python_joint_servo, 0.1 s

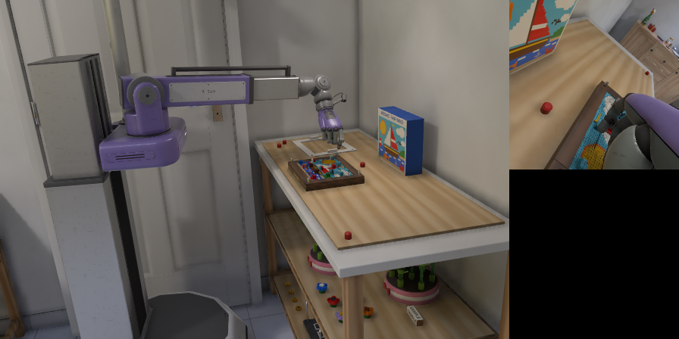R joints -20 84 155 -33 -90 103, 681 116 82, 1 6 -100, 16 -99 -6, 27, tips 16 15 108, 16 78 107, 6 36 87, -8 31 78, -18 32 70. Torso joints 653. Base. Camera 384 -1516 582, 0 95 -33, 100 -3 -8
arm.servo_j([-0.340, 1.469, 0.155, -0.583, -1.568, 1.792])
arm.gripper.move(0.027)
arm.move_thumb(0.016, 0.015, 0.108)
arm.move_index(0.016, 0.078, 0.107)
arm.move_middle(0.006, 0.036, 0.087)
arm.move_ring(-0.008, 0.031, 0.078)
arm.move_little(-0.018, 0.032, 0.070)
torso.move(0.653)
base.move(0.000, 0.000, 0.000)

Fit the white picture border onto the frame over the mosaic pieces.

arm.servo_j([-0.424, 1.477, 0.184, -0.539, -1.614, 1.837])
arm.gripper.move(0.017)
arm.move_thumb(0.017, 0.022, 0.105)
arm.move_index(0.017, 0.071, 0.105)
arm.move_little(-0.017, 0.032, 0.071)
